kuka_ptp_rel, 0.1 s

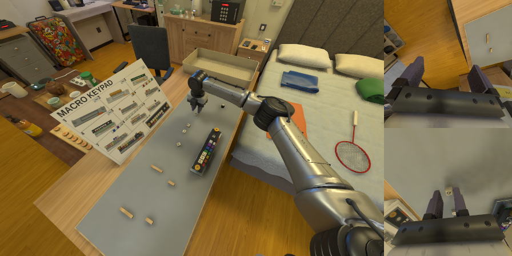R joints 77 38 -75 68 78 -92 88, 648 -310 56, 0 0 -100, -86 -50 0, 25. L joints 159 74 -129 117 117 -108 41, 351 407 337, 0 0 -100, 0 -100 0, 94. Torso joints 282. Base. Head -30 54. Camera 223 -36 571, 51 -29 -81, -50 -87 0

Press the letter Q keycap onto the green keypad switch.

; hold
